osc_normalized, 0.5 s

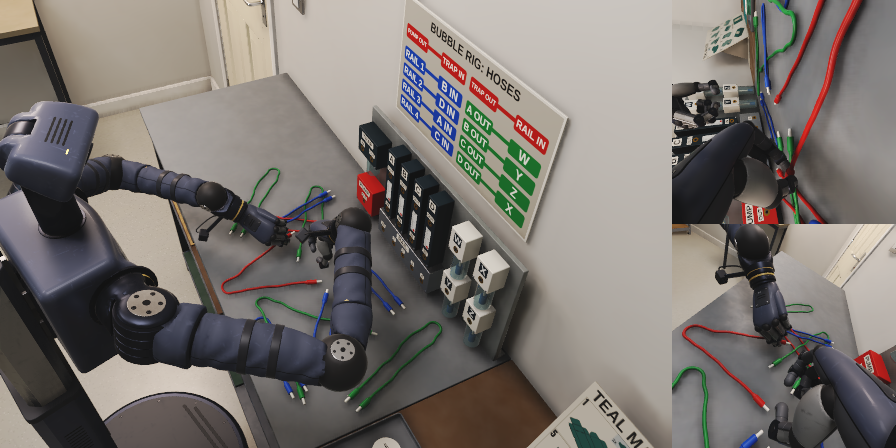R 502 -150 116, -15 5 -99, 34 94 0, 12, tips 17 28 106, 18 66 107, 7 44 74, -10 40 66, -22 39 59. L 530 20 34, 73 -5 -68, 7 100 0, 0, tips 16 -36 124, 16 -58 125, 7 -45 63, -10 -43 56, -22 -41 51. Base. Camera -78 -871 1157, 47 53 -71, 75 -66 0

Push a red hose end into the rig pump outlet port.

[0.226, 0.130, -0.220, -0.002, -0.005, -0.448, 0.75, 0.000, 0.000, 0.000, 0.000, 0.000, 0.000, 0.000, 0.000, 0.000, 0.000, 0.000, 0.000, 0.000, 0.000, 0.000, 0.000, 0.000, 0.000, 0.000, 0.000, 0.000, 1.00, 0.000, 0.000, 0.000, 0.000, 0.000, 0.000, 0.000, 0.000, 0.000, 0.000, 0.000, 0.000, 0.000, 0.000, 0.000, 0.000, 0.000, 0.000]
